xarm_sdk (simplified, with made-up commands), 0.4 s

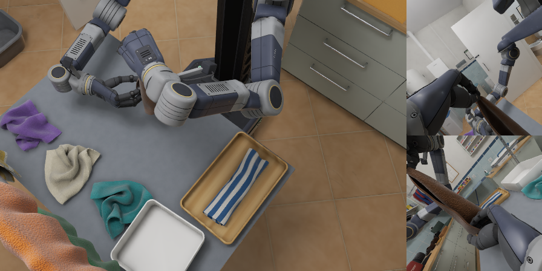R 460 13 179, -88 47 -8, 47 88 0, 17, tips 15 30 124, 21 62 126, 4 63 125, -12 63 121, -28 65 109. L 460 70 407, -24 -57 -79, 30 73 -62, 0, tips 15 -41 125, 21 -48 125, 8 -52 127, -13 -47 122, -28 -49 109. Base. Camera 766 494 1099, -30 -23 -93, -61 79 0
right.set_servo_cartesian([460.2, 13.2, 178.9, 177.4, -85.7, 154.3])
right.set_gripper_position(154)
right.move_thumb(15.1, 30.0, 124.4)
right.move_index(21.5, 61.8, 125.7)
right.move_middle(4.0, 62.9, 125.5)
right.move_ring(-12.5, 63.1, 121.5)
right.move_little(-27.5, 64.6, 109.1)
left.set_servo_cartesian([459.9, 70.0, 406.9, -142.0, -0.2, 157.6])
left.set_gripper_position(0)
left.move_thumb(14.5, -41.4, 124.8)
left.move_index(20.5, -48.0, 124.7)
left.move_middle(7.6, -51.5, 126.8)
left.move_ring(-12.9, -46.7, 121.8)
left.move_little(-28.0, -49.2, 109.4)
base.move(0.0, 0.0, 0.0)

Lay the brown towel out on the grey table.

right.set_servo_cartesian([460.8, 15.2, 178.1, 177.6, -85.7, 154.1])
right.set_gripper_position(29)
right.move_thumb(15.1, 36.4, 124.4)
right.move_index(21.5, 52.3, 125.8)
right.move_middle(4.0, 54.9, 125.5)
right.move_ring(-12.5, 55.1, 121.6)
right.move_little(-27.7, 56.7, 109.2)
left.set_servo_cartesian([459.9, 70.0, 407.0, -142.0, -0.2, 157.5])
left.set_gripper_position(5)
left.move_thumb(20.1, -78.2, 104.6)
left.move_index(19.3, -31.1, 116.1)
left.move_middle(4.8, -37.7, 119.3)
left.move_ring(-12.9, -46.6, 121.8)
left.move_little(-27.9, -49.7, 109.3)
base.move(-0.1, 0.2, 0.0)
